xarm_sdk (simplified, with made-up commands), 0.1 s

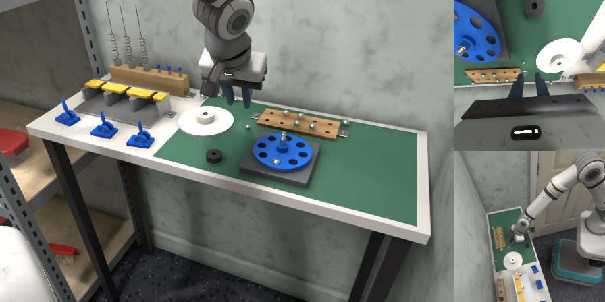R 598 253 845, 35 26 -90, -54 84 3, 24. Camera 189 -224 1192, 49 63 -60, 78 -63 -2
arm.set_servo_cartesian([598.1, 252.5, 844.5, 178.3, 25.9, -147.9])
arm.set_gripper_position(187)

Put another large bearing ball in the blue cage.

arm.set_servo_cartesian([605.0, 287.9, 835.1, 178.5, 27.5, -137.8])
